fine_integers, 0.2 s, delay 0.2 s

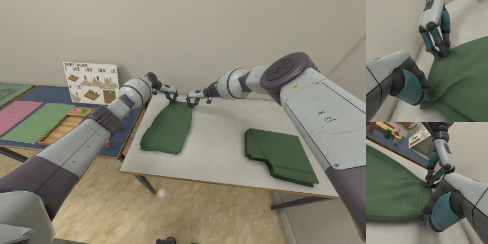R 910 29 26, 9 22 -97, 36 90 24, 0, tips 20 42 154, 26 63 155, 6 63 155. L 949 169 25, 7 -12 -99, -46 88 -14, 0, tips 18 -54 152, 29 -62 155, 6 -63 154. Base. Camera 191 8 661, 65 7 -76, 11 -99 0
91039,2881,2552,5749,30197,3625,0,2021,4243,15394,2555,6276,15451,573,6251,15524,94858,16947,2547,-7474,30084,-2090,0,1804,-5447,15216,2921,-6222,15472,559,-6287,15364,0,0,0

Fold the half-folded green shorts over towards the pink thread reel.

91051,2779,2449,5762,30214,3616,30,2465,7278,14251,2900,4321,14607,665,5195,14930,95044,17186,3885,-7492,30080,-2052,365,2180,-3947,15322,3078,-7768,15629,562,-8074,15557,-9,1,0
